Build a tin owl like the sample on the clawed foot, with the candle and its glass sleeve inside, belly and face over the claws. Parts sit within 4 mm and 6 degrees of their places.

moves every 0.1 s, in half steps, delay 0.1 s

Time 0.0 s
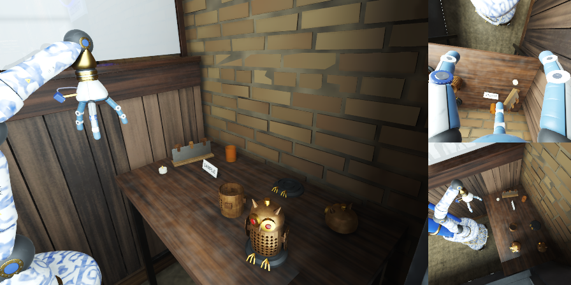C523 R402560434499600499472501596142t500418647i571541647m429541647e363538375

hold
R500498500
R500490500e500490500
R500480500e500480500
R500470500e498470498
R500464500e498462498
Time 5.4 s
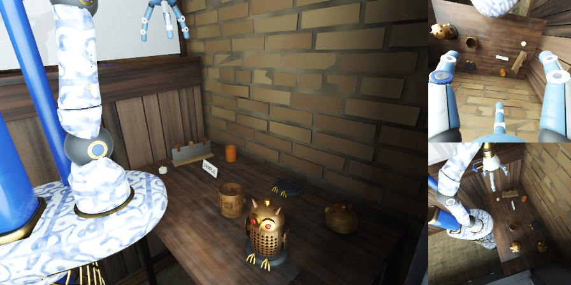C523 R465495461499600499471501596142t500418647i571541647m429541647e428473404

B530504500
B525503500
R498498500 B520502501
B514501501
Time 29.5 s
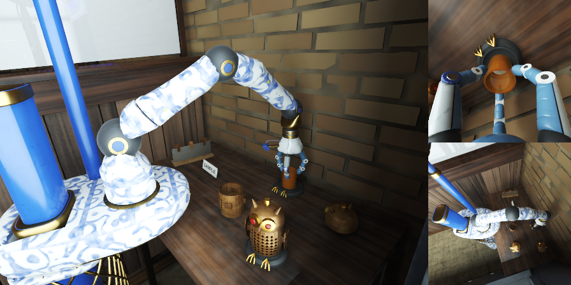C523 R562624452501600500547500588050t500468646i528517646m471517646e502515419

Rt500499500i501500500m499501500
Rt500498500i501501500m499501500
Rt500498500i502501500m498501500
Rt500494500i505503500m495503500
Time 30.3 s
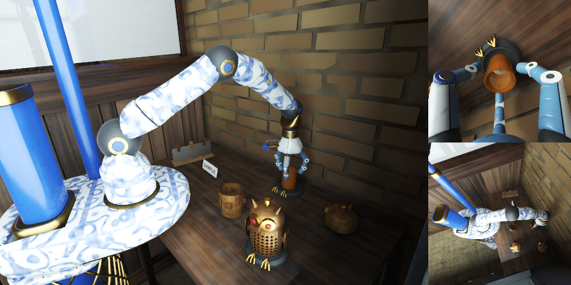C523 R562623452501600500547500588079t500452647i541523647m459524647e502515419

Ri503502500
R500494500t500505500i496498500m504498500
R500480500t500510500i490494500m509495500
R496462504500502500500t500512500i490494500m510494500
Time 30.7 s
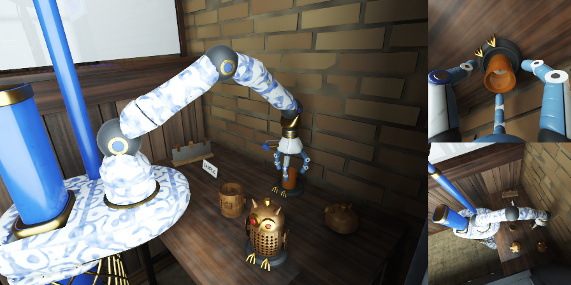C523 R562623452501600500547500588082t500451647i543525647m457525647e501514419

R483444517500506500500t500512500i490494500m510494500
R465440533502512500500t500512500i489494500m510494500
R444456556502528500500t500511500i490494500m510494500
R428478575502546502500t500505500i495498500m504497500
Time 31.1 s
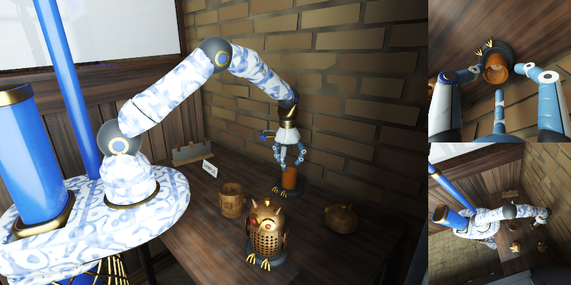C523 R557612457502600500553499585052t500467647i530517647m469518647e495506421

R419488584500558502500t500503500i496498500m504498500
R417492584502564502500t500503499i497498499m503498499
R417492584502568502500t500501500i499499500m501500500
R417492582502568502500t500501500i498499500m502499500
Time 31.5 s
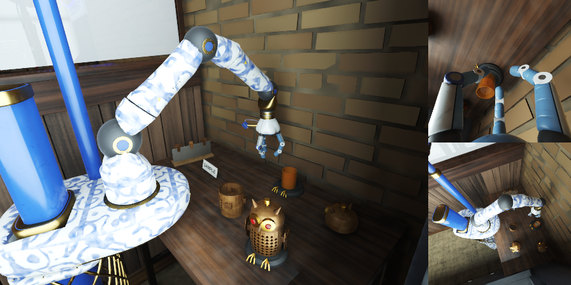C523 R540610474501600500583499556041t500472646i524514646m474515646e485501432

R417490582502568502500t500505499i494497498m506497498
R415492582502568500500t500499500i499500500m501499500
R417492584502568500500t500498500i501501500
R417492584502566502500t500497501
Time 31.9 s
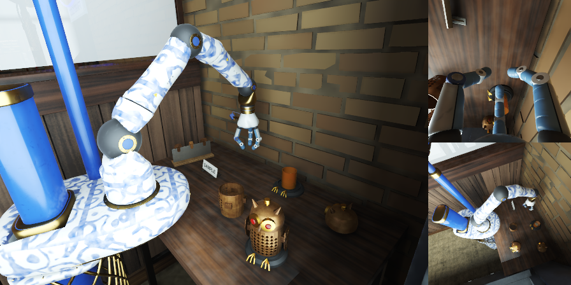C523 R523608490502600500599498510036t500474646i522513646m477513646e473499443

R417492582502566502500i502501501
R417490582502568502500
R417490582502568502500
R417492582502568502500
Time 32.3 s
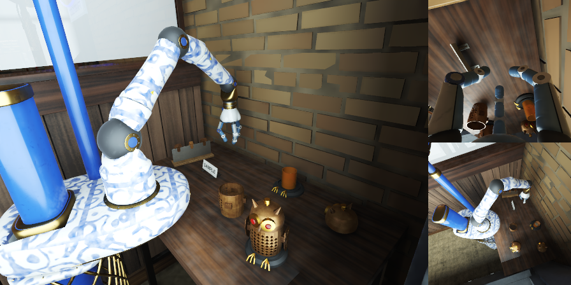C523 R506606508501600500593499462040t500472647i524514647m476514646e462501453

R417494582500568500500
R417492582500566500500
R417492582502564500500
R422494578502558502500
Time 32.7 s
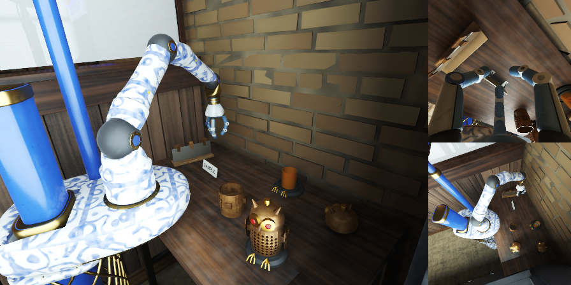C523 R489604525501600499565499424040t500472647i524514647m476514646e451506462

R430504569502542502500
R444518556502526500500
R467526534502512500500
R487526515
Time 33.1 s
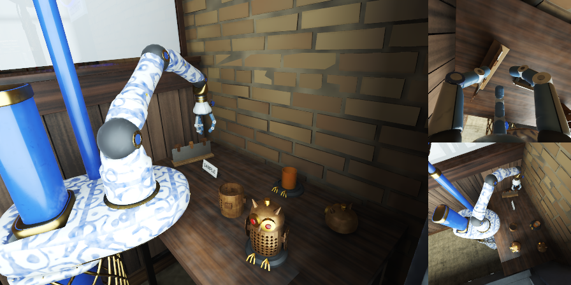C523 R476606538501600500542499409040t500472647i524514647m476514646e445514469

R498516504
R500506500500500500500
hold
hold
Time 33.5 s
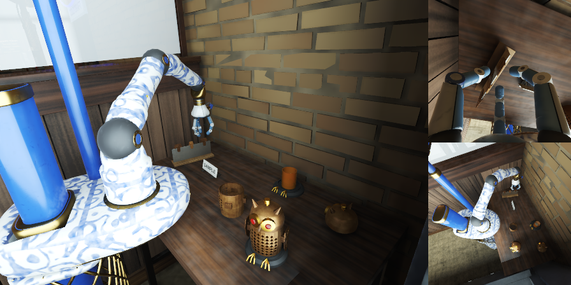C523 R475609539500600499541499409040t500472647i524514647m476514646e445515469

hold
R496486496
R489476491
R475480484502500500500
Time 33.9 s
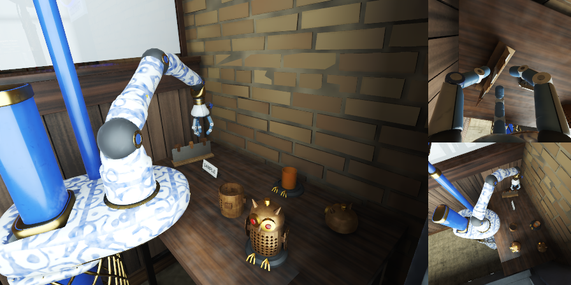C523 R474607538500600500541500409040t500472647i524514647m476514646e445513468

R466494477
R471510484
R487520493
hold
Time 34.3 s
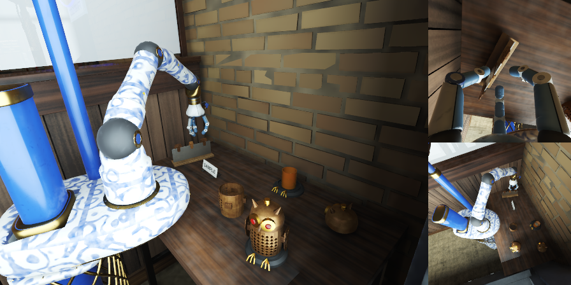C523 R469608535501600501541500409040t500472647i524514647m476514646e442509466

R500506498
R500500498
hold
R500502500t500503500i497498500m502499501
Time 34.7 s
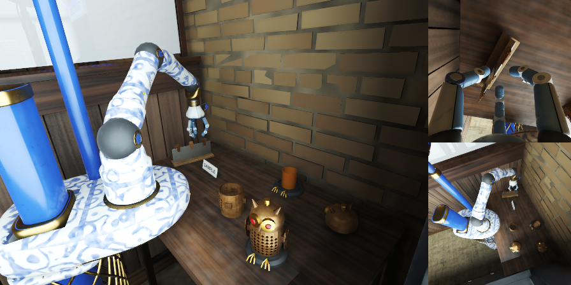C523 R469609535500600500541500409040t500472647i524514647m476514646e442510467

R500514502t500506500i495497500m504498501
R500530502500500502500m504498500
R500536502t500506500i495497500m506497500
R500532502t500506500i495497500m506497500
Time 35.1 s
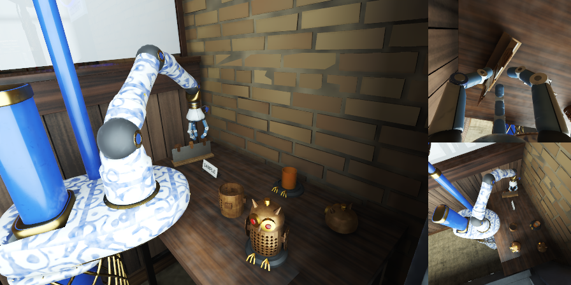C523 R469614535500600500541500409029t500478647i519511647m480511647e442512468

R500518500t500506500i495497500m505497500
R500508500t500506500i495497500m505497500
Rt500506500i495497500m505497500
Rt500506500i495497500m505497500
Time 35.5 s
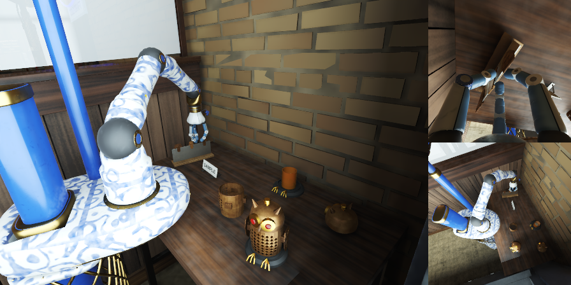C523 R469617535499600500541500409015t500486647i514508647m486508647e443514469

Rt500506499i495497499m506497499
Rt500506499i494497499m506497499
Rt500505500i495497500m505497500
Rt500504500i496497500m504497500
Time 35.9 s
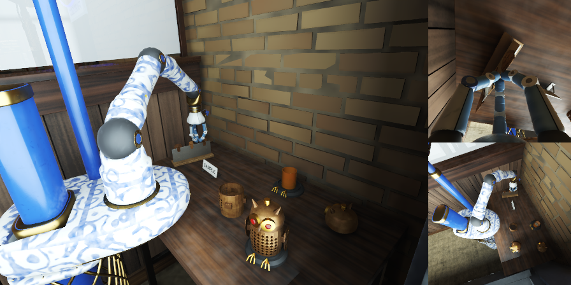C523 R469617535500600500541500409001t500493646i508505647m492505647e443513469

Rt500503500i496497500m504497500
Rt500504498i494496497m506496497
Rt500505497i494496496m507496496
Rt500506497i494496496
hold
Rt500505498
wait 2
R498482498t500503498i496497497m504497497
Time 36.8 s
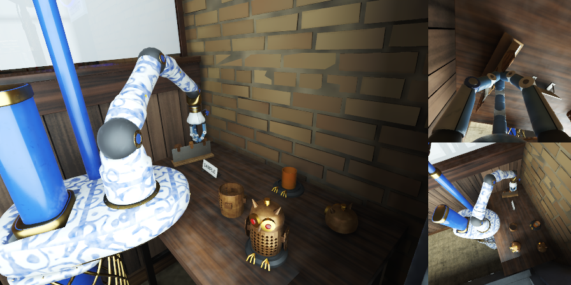C523 R469617535500600500541500409000t500493647i506504647m493504648e443513469

R498466498t500492500i505503499m495503499
R504462500t500482500i514508500m485508500
R514470505t500482500i517509500m483510500
R525482510t500486499
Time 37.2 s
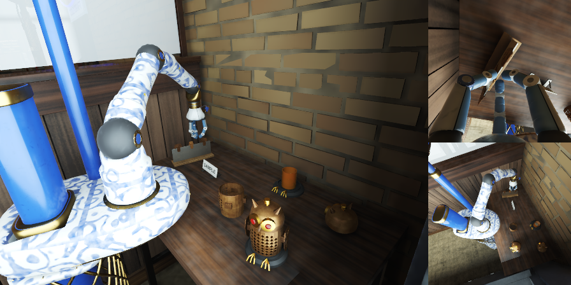C523 R470610536500600501541501409025t500479647i517510647m483510647e443511467

R529492510500500498500
R529496510t500497500
R523498508i501501500
R514500505
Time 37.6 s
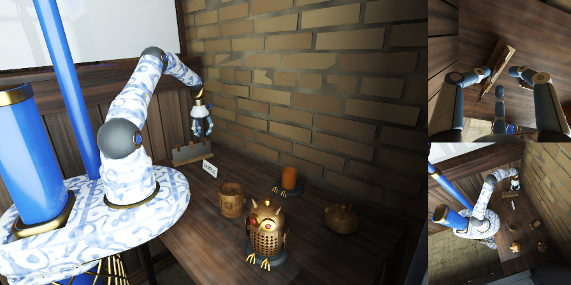C523 R475609538500600500541500409040t500472647i524514647m476514647e446514468

hold
hold
hold
R502514500t500505500i495497500m505497500
R502530502
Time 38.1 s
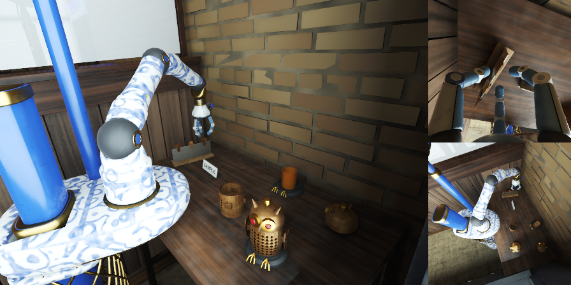C523 R476609538500600501541500409040t500472647i524514647m476514647e446515469

R500536502t500505500m505497500
R500532500t500505500i495497500m505497500
R500518500t500505500i495497500m505497500
R500506500t500505500i495497500m505497500
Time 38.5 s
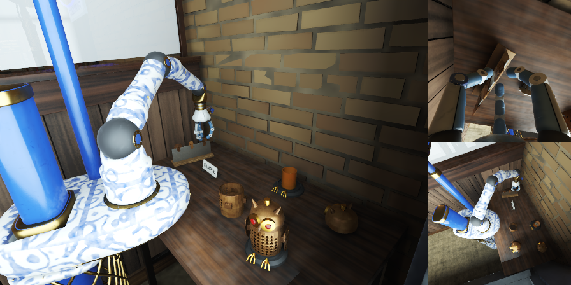C523 R476616538500600500541500409026t500479647i518510647m482510647e446518471

Rt500505500i495497500m505497500
Rt500505500i495497500m505497500
Rt500505500i495497500m506497500
Rt500505500i495497499m506497499
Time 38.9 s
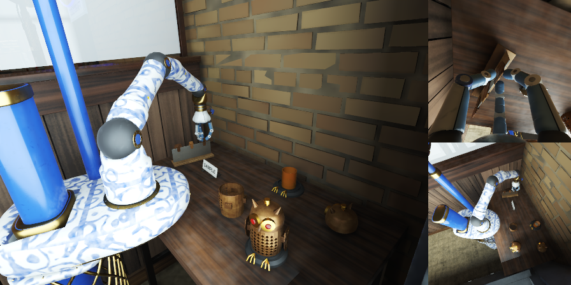C523 R476617538500600501541500409013t500485647i512507647m488507647e446518471

Rt500505500i495497499m506496499
Rt500505500i499499499m506496499
Rt500501499i499499499m503497499
Rt500506497i493495496m507495495
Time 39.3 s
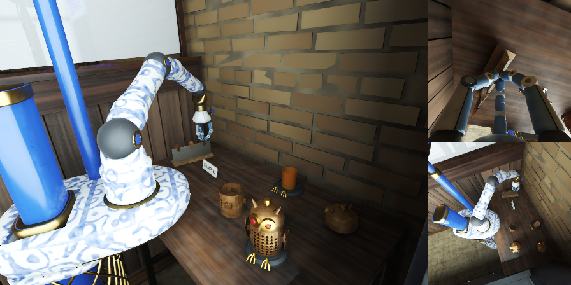C523 R476617538500600501541500409004t500490647i509506647m493505648e446518471

Rt500511493i485491491m513491490
Rt500515491i482489488m517488487
Rm516489488
Ri483490488m517489487
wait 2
R500486500
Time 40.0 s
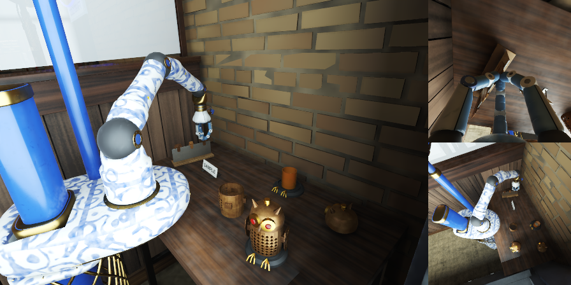C523 R476617538500600501541500409000t500491646i506504645m495504646e446518471

R500470500
R498454502
R498444500498500502500
R503436482498496502500
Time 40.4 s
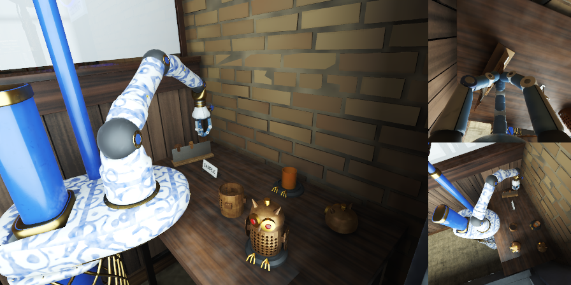C523 R475608539500600500541500409000t500491646i506504645m495504646e446514469

R511436459500492500500
R518448427500480498500
R525464406500466498500
R530476394500454500500
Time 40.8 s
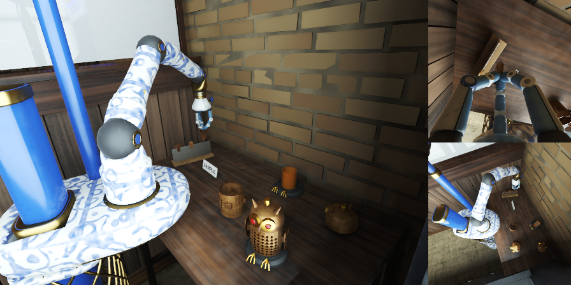C523 R479598526501600501554501416000t500491646i506504645m495504646e446500458

R530484392500446500500
R530490392498442498500
R531496390498440498500
R531498388498440498500
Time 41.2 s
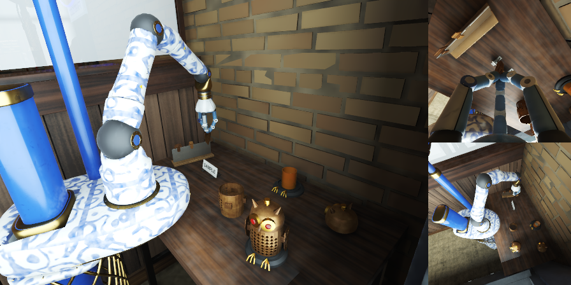C523 R485595503501600502582501443000t500491646i506504645m495504646e449488443

R531498390500440498500
R531498390500440498500
R531500390498442496500
R531500390498442496500
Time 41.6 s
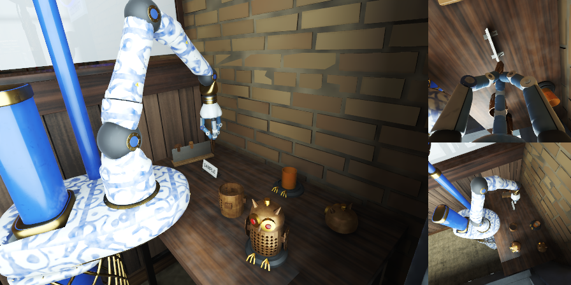C523 R492595481501600504598499482000t500491646i506504645m495504646e451481428

R529498390498442496500
R529498390498442498500
R527498390498440498500
R525498390498440496500
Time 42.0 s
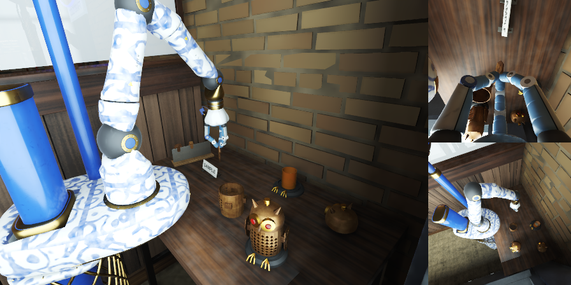C523 R497595458501600505597497525000t500491646i506504645m495504646e450477415

R525498390498442496500
R521498389498442496500
R517500387498440496500
R507500386498440496500
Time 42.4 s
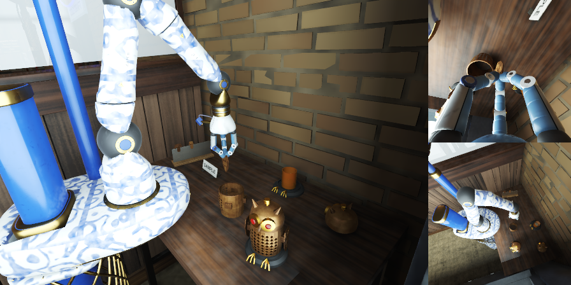C523 R501594435502600507578494562000t500491646i506504645m495504646e447474406

R499500388498442496500
R491502387498444496500
R486508391498446496500
R487532409498454496500
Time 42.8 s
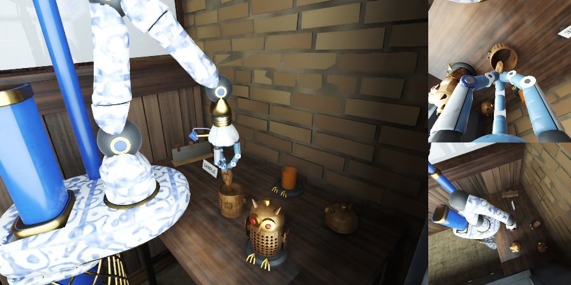C523 R500595412502600509547491588000t500491646i506504645m495504646e442473399

R491558433498464496500
R498576468496478498500
R502578494496490500500
R504562506498496500500
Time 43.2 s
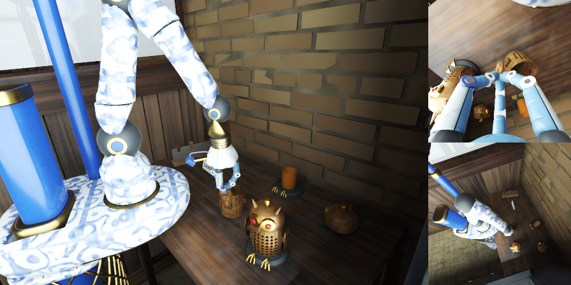C523 R499609404502600508530492595000t500491646i506504645m495504646e455476401

R504542506
R502520504
hold
hold
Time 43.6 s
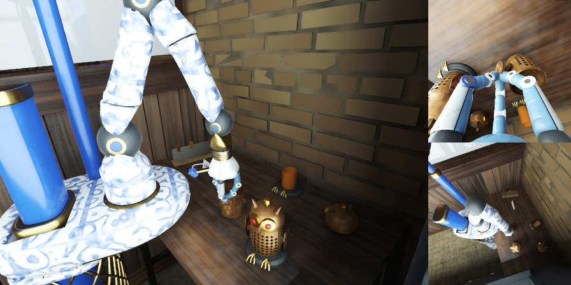C523 R499614405502600508529492595000t500491646i506504645m495504646e462478401

hold
hold
R502500504
R501500508502500500500
R501500512
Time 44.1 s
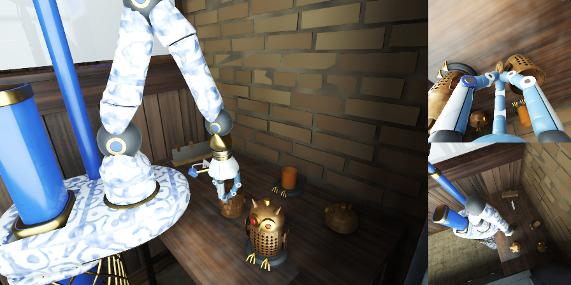C523 R499614406502600508529492595000t500491646i506504645m495504646e462478402

R501500512502500500500
R501500512502500500500
R501500512504500500500
R499500510
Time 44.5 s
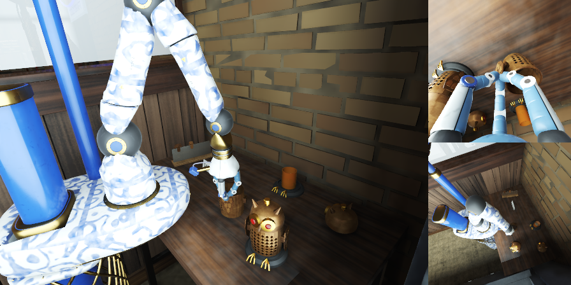C523 R499614408502600510529490595000t500491646i506504645m495504646e462478402

R499500510
R501502510
R501506510
R500508506
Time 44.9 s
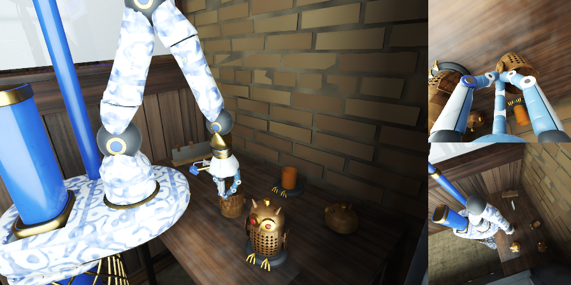C523 R499615410502599511529489595000t500491646i506504645m495504646e463479402

R500510500
R500510496
R500510496
R498506498
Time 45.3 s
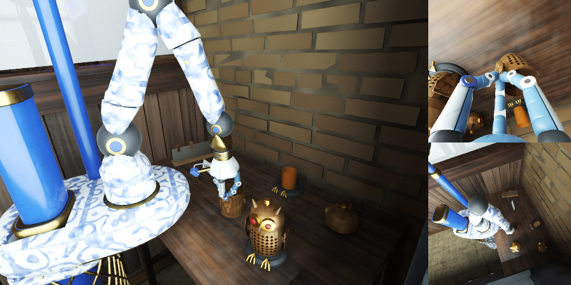C523 R499617410502599511529489595000t500491646i506504645m495504646e465480402

hold
hold
hold
R500500500t500507497i491495495m509494495
R500502500t500501500i499500500m501500500
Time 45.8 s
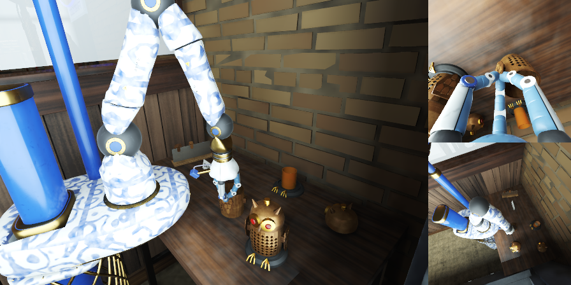C523 R499617410502599511529489595000t500491646i506504645m495504646e466480402

Rt500499500i501500500m499500500
Rt500499499i501500499m499500499
Rt500498499i502500499m498501499
Rt500498499i502501499m498501499
